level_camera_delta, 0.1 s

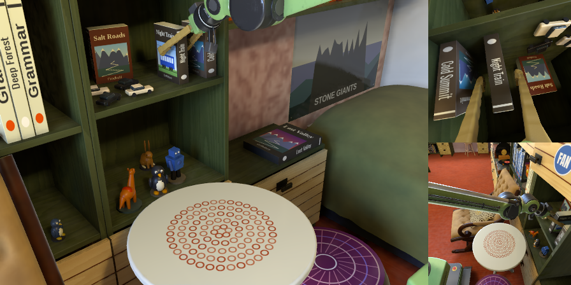R -112 281 1152, -53 57 63, -76 0 -65, 70. Camera 1300, -1 45 89, 100 1 0

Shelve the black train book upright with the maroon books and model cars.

R514500481500500500500
